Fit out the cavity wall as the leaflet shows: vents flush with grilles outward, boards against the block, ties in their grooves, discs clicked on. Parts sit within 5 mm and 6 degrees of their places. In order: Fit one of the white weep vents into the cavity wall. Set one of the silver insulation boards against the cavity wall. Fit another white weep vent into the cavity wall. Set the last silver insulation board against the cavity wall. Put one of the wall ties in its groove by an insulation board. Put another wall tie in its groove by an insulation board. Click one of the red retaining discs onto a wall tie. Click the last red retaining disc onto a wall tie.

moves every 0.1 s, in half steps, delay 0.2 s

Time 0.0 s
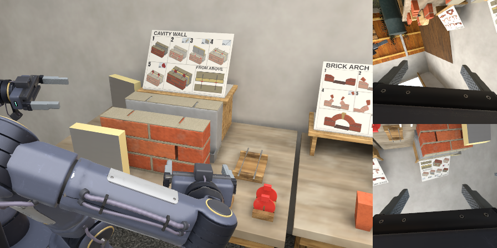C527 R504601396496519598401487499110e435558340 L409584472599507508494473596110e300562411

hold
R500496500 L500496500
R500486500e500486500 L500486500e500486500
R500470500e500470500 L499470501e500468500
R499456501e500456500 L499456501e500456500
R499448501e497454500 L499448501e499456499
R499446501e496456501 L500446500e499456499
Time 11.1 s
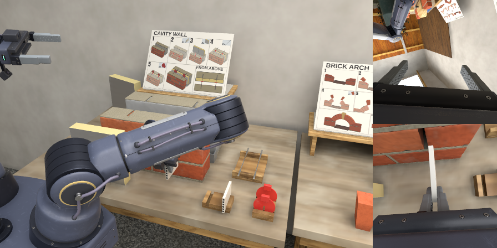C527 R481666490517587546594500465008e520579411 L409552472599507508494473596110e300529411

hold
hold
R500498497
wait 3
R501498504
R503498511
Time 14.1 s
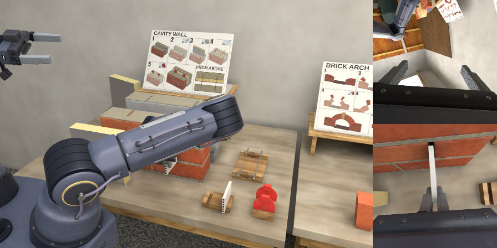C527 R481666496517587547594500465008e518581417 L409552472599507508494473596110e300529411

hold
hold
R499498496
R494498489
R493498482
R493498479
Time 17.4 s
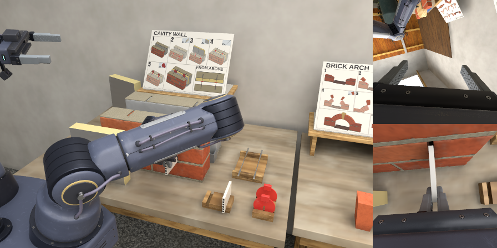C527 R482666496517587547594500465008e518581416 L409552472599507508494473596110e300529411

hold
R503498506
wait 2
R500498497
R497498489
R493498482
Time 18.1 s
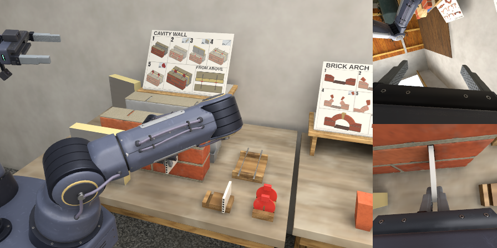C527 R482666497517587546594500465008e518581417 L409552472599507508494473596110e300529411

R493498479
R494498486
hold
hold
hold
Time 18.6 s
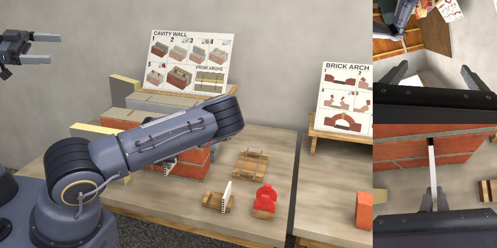C527 R481666494517587547594500465008e519580416 L409552472599507508494473596110e300529411

R499498499504500499500
R499498501508500497500
R501498504
R504498510504500499500
R506498514
R506498514
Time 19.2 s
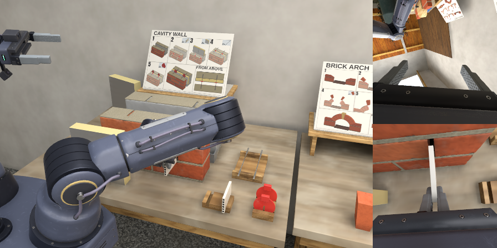C527 R481666494518585550594500465008e519582415 L409552472599507508494473596110e300529411

R504498513
R501498510
R501498507
hold
hold
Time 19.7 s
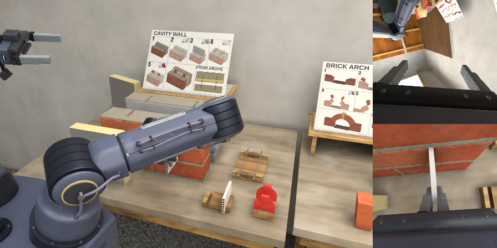C527 R482666498518584550594500465008e518582417 L409552472599507508494473596110e300529411

hold
R501498504
R506498514
R511500528
R514500540
R516498544
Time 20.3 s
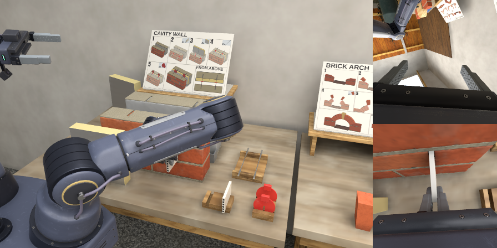C527 R483666500518584550594500465008e518582418 L409552472599507508494473596110e300529411

R514496542e492510520
R511496534
R507498521501500499510
R503498508
hold
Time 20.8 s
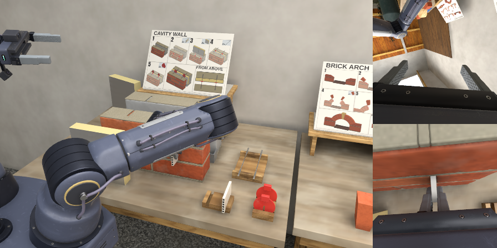C527 R487666511518585550594500465008e516584423 L409552472599507508494473596110e300529411

R500498500
R500498497
R497498492
R494498483
R489498472
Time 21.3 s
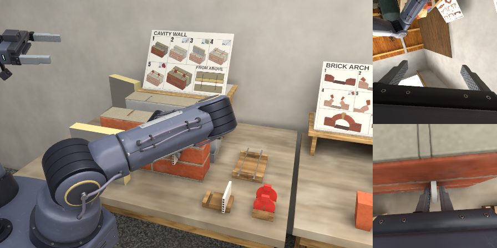C527 R487666512519584551594500465018e516584423 L409552472599507508494473596110e300529411

R486500463
R489500466
R493498476
hold
hold
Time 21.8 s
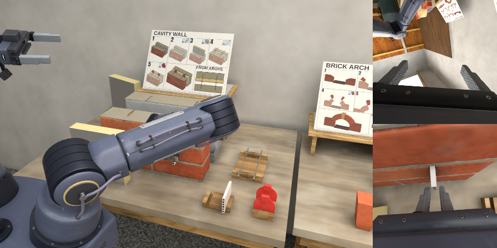C527 R485666505519584551594500465018e517583420 L409552472599507508494473596110e300529411

R499500499
R497500497500500500482
hold
hold
hold
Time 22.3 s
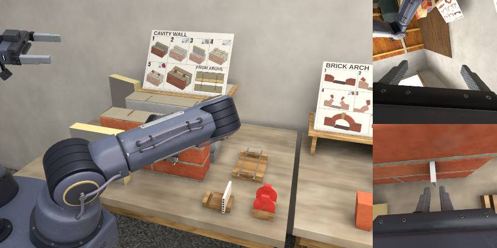C527 R484666504519584551594500465018e517582420 L409552472599507508494473596110e300529411

hold
hold
hold
hold
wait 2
R501498504
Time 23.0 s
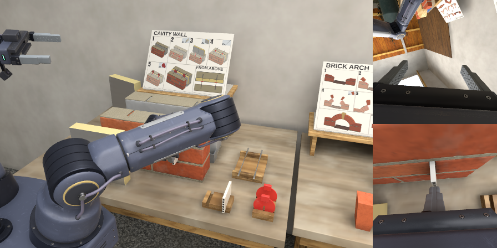C527 R484666504519584551594500465000e517582420 L409552472599507508494473596110e300529411

R506498514
R509498523
R511498531
R510498532
R510498527
R506498517
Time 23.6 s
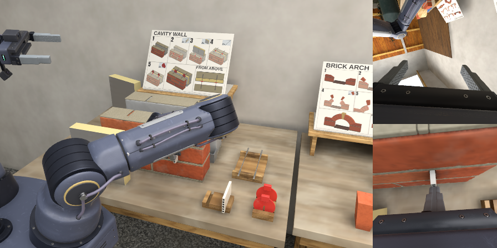C527 R486666509519584551594500465000e516583422 L409552472599507508494473596110e300529411

R503498508
hold
hold
R496498487e506506491
R491498472
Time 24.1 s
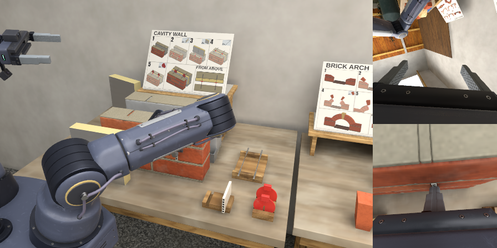C527 R488666513519584551594500465000e515583424 L409552472599507508494473596110e300529411

R487500445
R490500422500500500510
R515502408499500501509
R546502408499500501516
R570504415499500501500
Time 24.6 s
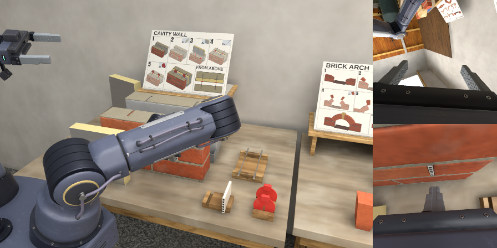C527 R486666503519584551594500465000e518582418 L409552472599507508495473596110e300529411

R583504422497500500515e515472405
R586504427497500500500e507470411
R587504426497500500515e500464415
R584504426496500501500e493460425
R583502427497500500507e487458436
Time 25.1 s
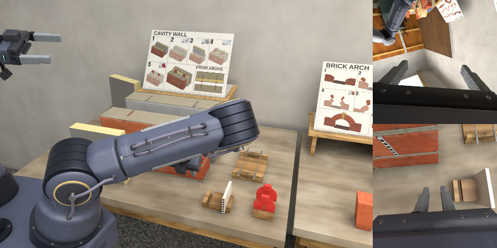C527 R503667481518585549594500465023e523575394 L409552472599507508495473596110e300529411

R579502432499500501500e484460448
R570502440e484464465
R552502456
R530500473
R513500487499502499500
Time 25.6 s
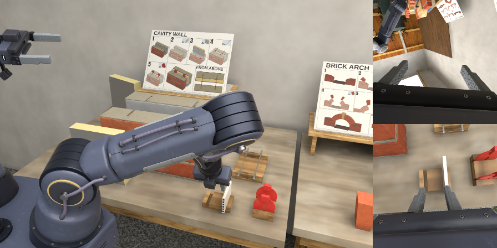C527 R524669463517586548594501465038e519564379 L409552472599507508494473596110e300529411

R504498496499502499503
hold
hold
hold
hold
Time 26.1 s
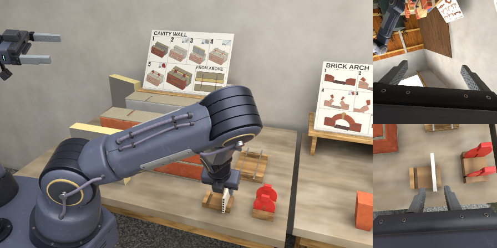C527 R529669460518586547593500464038e518562377 L409552472599507508494473596110e300529411

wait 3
L500502500506500503500
L503508503514502506500
L506514508523504511500
L509520514533508515500
L510526518544510521500e528478522
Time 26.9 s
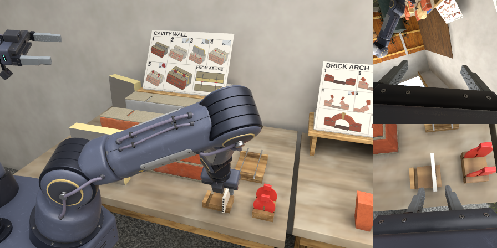C527 R529669460518586547593500464041e518562377 L410553472599509508496469595110e301529411

L513534521551514525500e534474525
L513542524558518529500e537474534
L513548530564526532500e540474545
L510554535567530532500e543474551
L507562538574538534500e546476556
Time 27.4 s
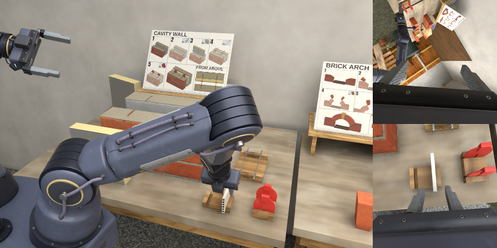C527 R529669460518586547593500464041e518562377 L413561478596526504515434574110e308523418

L503566542574544534500e547480561
L500570545575550535500e547484566
L496572550574556534500
L492576551571562531500
L488580552568568531500
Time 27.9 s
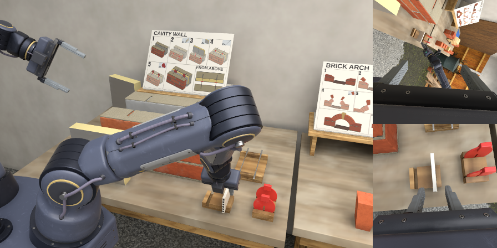C527 R529669460518586547593500464041e518562377 L415577488584554497554416508110e320517434

L483580554564572529500e541508578
L480578554560574528500e536516578
L478576554552574524500e534520576
L479572550547572521500e533522572
L479570550541570518500
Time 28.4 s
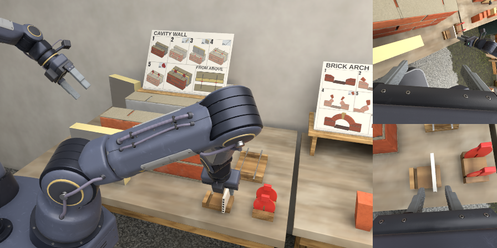C527 R529669460518586547593500464041e518562377 L413598503562578491552451430110e331518454

L478566545535566515500
L478560540531562514500
L478554537527556513500
L482546533521548510500
L485538527514540508500
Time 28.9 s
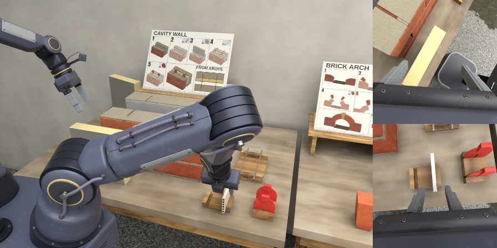C527 R529669460518586547593500464041e518562377 L408616515542590488501487401110e339524470

L486530520511532506500e504522530
L490520513510522504500e500516520
L492512509506512503500
L496504501501506501500
hold
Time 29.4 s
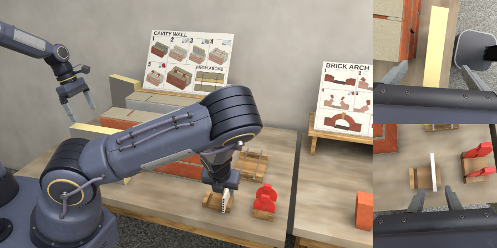C527 R529669460518586547593500464041e518562377 L404626522531594488467499406110e341530479

hold
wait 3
L497498497
hold
hold
hold
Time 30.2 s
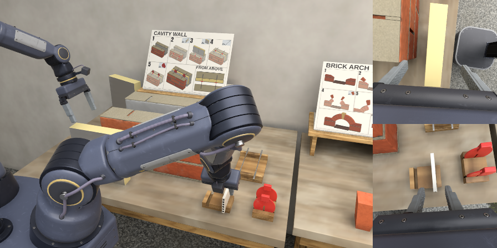C527 R529669460518586547593500464041e518562377 L404626523530595488465500406110e341530479

L507506496500500500491
L518516493500500500466
L537530486
L548544483501498499461
L541554484
L528558486
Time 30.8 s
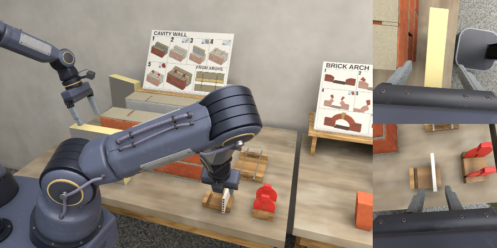C527 R529669460518586547593500464041e518562377 L409631521530595488465499406086e344532481

L514548491
L506532497
L500516500
hold
hold
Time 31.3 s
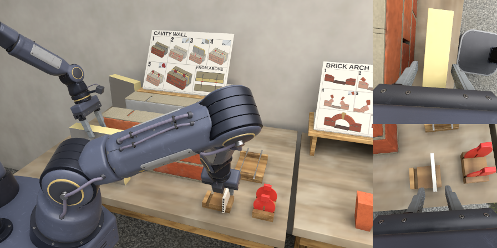C527 R529669460518586547593500464041e518562377 L415643519531595489466500406069e350537487

L499498499500500500469
hold
hold
hold
hold
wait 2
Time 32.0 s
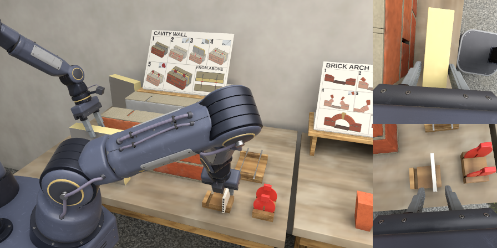C527 R529669460518586547593500464041e518562377 L415644519531595489466500406048e350537488

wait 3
L497488497
L497474497
L496448499
L490428499
L476412499
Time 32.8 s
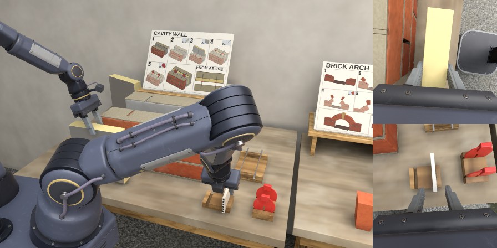C527 R529669460518586547593500464041e518562377 L415640518530595489466500406045e350536487

L462406499
L446406500
L439412499
L435416497
L432418498
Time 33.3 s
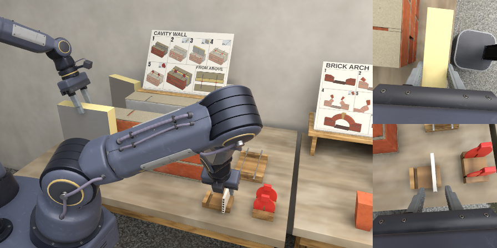C527 R529669460518586547593500464041e518562377 L406617519531595489466500406045e341527475

L431418499
L432416498
L435418497
L434418499
L438424497
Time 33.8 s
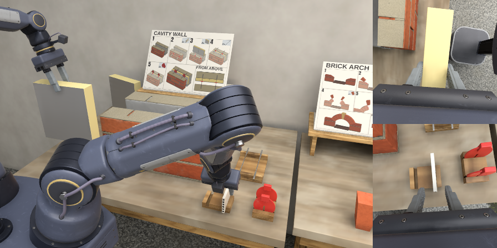C527 R529669460518586547593500464041e518562377 L389596518531594489466500406045e331521462

L448436499
L462454499
L476470499
L489486497
hold
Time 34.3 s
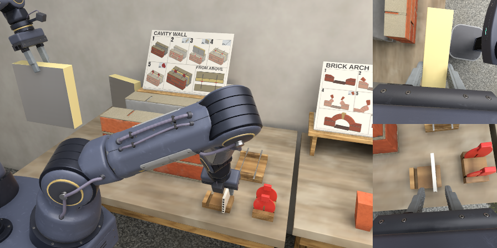C527 R529669460518586547593500464041e518562377 L376579518531594489466500406045e327519453

hold
hold
R500508503500500500497
R501518507500498500493
R504536513
R504550516
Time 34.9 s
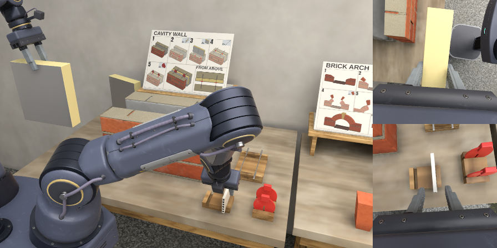C527 R529670461518586547594500465041e519563377 L375579518531595489466500406045e327519453

R504556516499500501500
R504550513
R503538508
R500524503
R499510501
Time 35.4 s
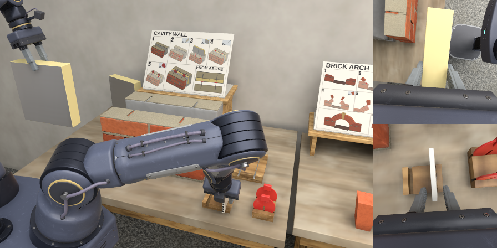C527 R530683465516587546594501466034e523576381 L376579518531595489466500406045e327519453

hold
hold
R499498499501500499466
hold
R499498499500500500500
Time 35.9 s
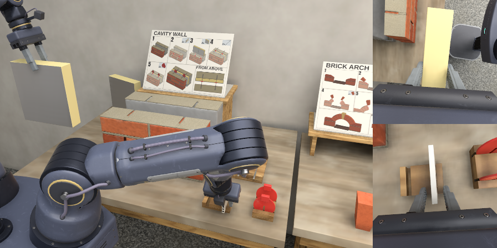C527 R530685465517587547594500465034e524580382 L376579518531595489466500406045e327519453

R499498499
hold
hold
hold
hold
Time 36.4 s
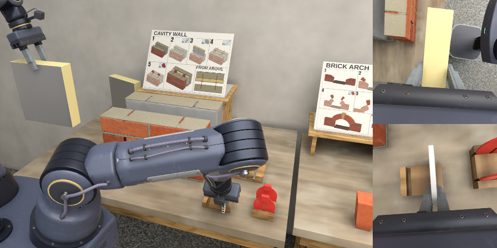C527 R530685465517587547594500465008e524580381 L376579518531595489466500406045e327519453

R499488499
R499476499
R499468499
R499460499
R497446500
R492432503
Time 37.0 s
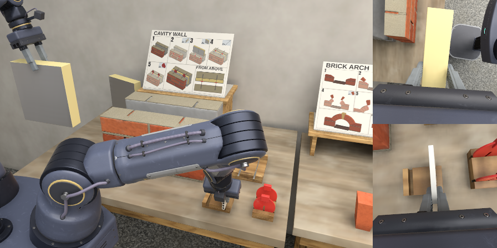C527 R530681465517587547594500465008e523576381 L376579518531595489466500406045e327519453

R462438513
R429456526
R407476534
R397490539
R394498539
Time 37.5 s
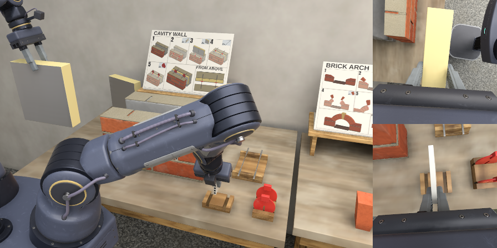C527 R521667469517587547594500465008e519563383 L375579518531595489466500406045e327519453

R393498540
R394498539
R394498539
R394498539
R396500537
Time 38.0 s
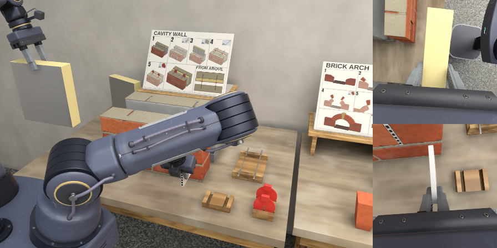C527 R493666479517587547594500465008e521572396 L376579518531595489466500406045e327519453

R394500539
R391498539e467538602
R394498539e457536601
R394498539e445532601
R396498537e441526594
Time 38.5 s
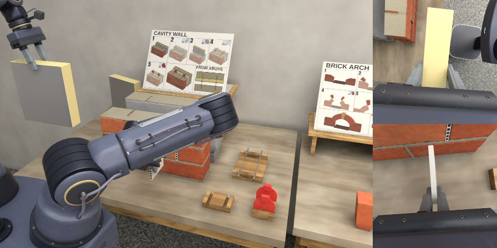C527 R465666490517587547594500465008e516581421 L375579518531595489466500406045e327519453

R396498537e430522591
R398500540e425524584
R403498544
R424498554
R445498558
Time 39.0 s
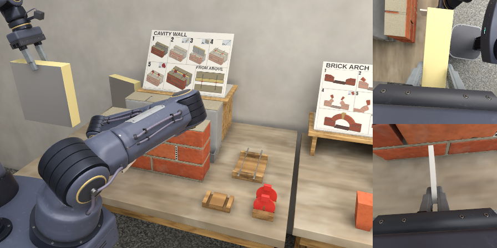C527 R438667501517587546594500465008e499589446 L375579518531595489466500406045e327518452

R468498550 L500498497
R486498534
R497498517
hold
hold
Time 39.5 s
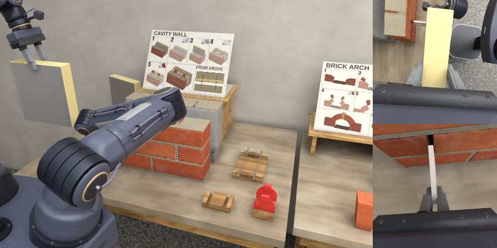C527 R427667513517587546594500465008e486590457 L375579518531594489466500406045e327518452

R500498497
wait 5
R506498503
R510498510e506508497
R510498516
R507498516
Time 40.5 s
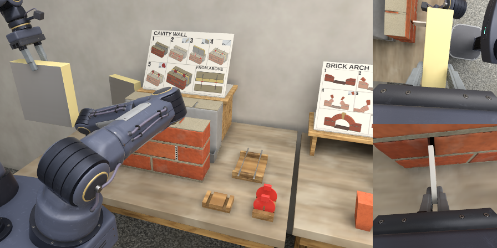C527 R428666514517587547594500465008e486590457 L375579518531594489466500406045e327518452

R507498516
R506498511
R504498507
hold
hold
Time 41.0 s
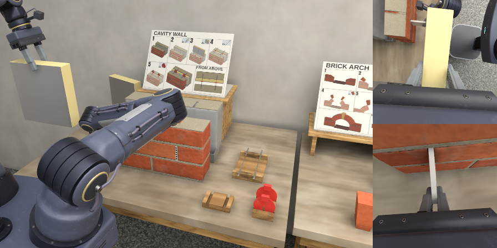C527 R430666518517587547594500465008e486591457 L375579518531594489466500406045e327518452

hold
R504498504
R507498513
R511498528
R516498538
R517498542
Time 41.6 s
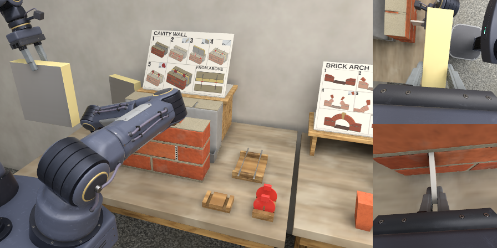C527 R431666521517587547594500466008e486591457 L375579518531594489466500406045e327518452

R516498541e492512506
R511498531
R510498518500500500510
R506498508
R501498501
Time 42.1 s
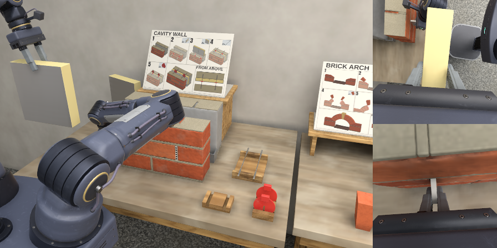C527 R435666531517587546594500465008e484593458 L375579518531594489466500406045e327519452

hold
hold
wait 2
R499498490
R496498482
R490498470
